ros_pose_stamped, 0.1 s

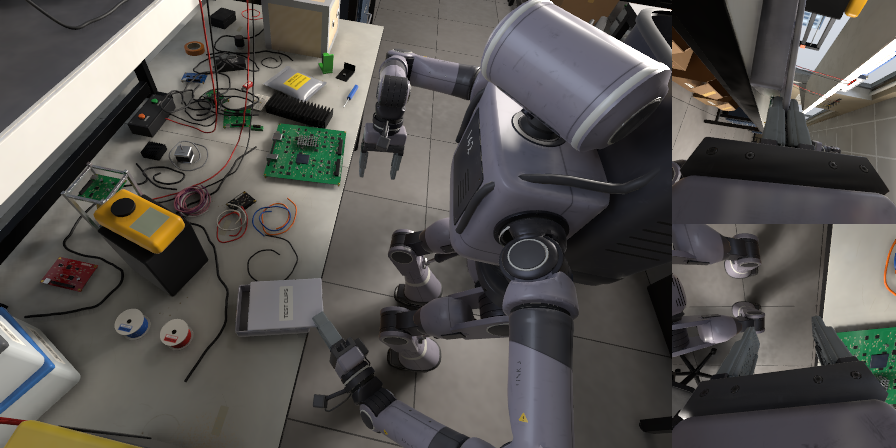R 327 -48 902, -3 20 -98, 99 17 0, 70. L 387 330 803, 72 -69 -1, 2 0 100, 7. Camera 355 573 1536, 6 -56 -82, -98 -20 7
right_pose: {position: {x: 0.3267, y: -0.0476, z: 0.9021}, orientation: {x: -0.642, y: -0.761, z: -0.065, w: 0.075}}
right_gripper: {position: 0.0697}
left_pose: {position: {x: 0.3871, y: 0.3297, z: 0.8034}, orientation: {x: 0.653, y: 0.283, z: 0.272, w: 0.648}}
left_gripper: {position: 0.0069}

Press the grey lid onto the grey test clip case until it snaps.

right_pose: {position: {x: 0.3267, y: -0.0477, z: 0.9020}, orientation: {x: -0.642, y: -0.761, z: -0.065, w: 0.075}}
left_pose: {position: {x: 0.3872, y: 0.3298, z: 0.8021}, orientation: {x: 0.653, y: 0.283, z: 0.272, w: 0.648}}
left_gripper: {position: 0.0279}
